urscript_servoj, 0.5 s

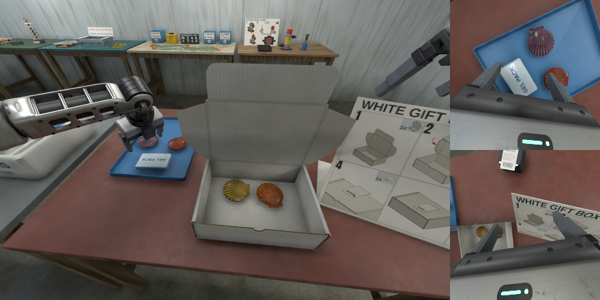R joints 84 65 -43 109 -97 108 33, 448 -330 319, 47 4 -88, 8 -100 0, 110. L joints 84 47 -88 94 -120 90 97, 537 297 94, 30 33 -90, 76 -65 1, 95. Torso joints 362. Base. Head 3 42. Camera 123 5 441, 74 4 -67, 6 -100 0
servoj([1.4587, 1.1322, -0.7441, 1.9027, -1.6881, 1.8783, 0.5832]) # right
rq_move(0) # right
servoj([1.4644, 0.8222, -1.5353, 1.6485, -2.1005, 1.5779, 1.7010]) # left
rq_move(36) # left
set_torso([0.362])
set_base([0.000, 0.000, 0.0000])
set_head([0.0595, 0.7377])

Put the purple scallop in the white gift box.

servoj([1.4634, 0.5733, -1.5175, 1.0871, -2.0847, 1.5281, 1.5926]) # left
